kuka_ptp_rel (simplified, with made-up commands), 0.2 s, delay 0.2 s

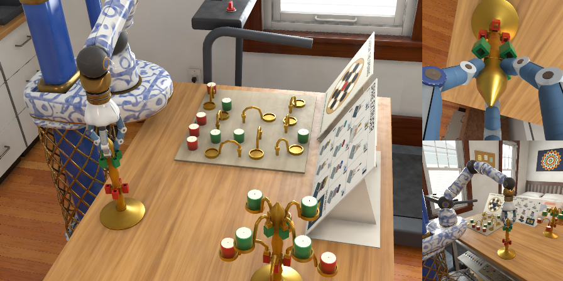R joints 30 37 -55 94 31 65 -83, 233 -452 239, -2 -2 -100, 99 -16 -2, 21, tips 0 -19 147, 16 9 147, -16 9 147. Torso joints 575. Base. Camera 833 -1457 1050, -24 78 -58, 96 25 -6

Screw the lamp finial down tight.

PTP_REL {A1 -1.29, A2 2.61, A3 -3.71, A4 -0.47, A5 3.58, A6 2.19, A7 20.70}
GRIP(6.2)
